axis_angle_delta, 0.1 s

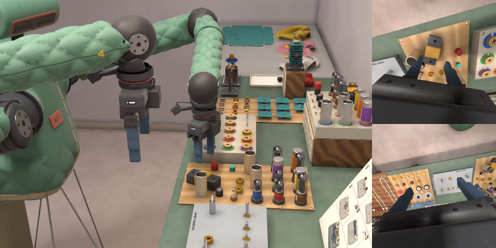R 507 -539 347, 0 0 -100, 0 100 0, 110. L 617 -139 99, 1 0 -100, 49 87 0, 53. Base. Camera 676 -1408 793, -8 90 -42, 100 7 -3

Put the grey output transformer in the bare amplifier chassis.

right position: 0.0 0.0 0.0
left position: -0.6 -0.4 0.0; rotation: 0.14 0.07 0.99 0.5
base: 0.0 0.0 0.0
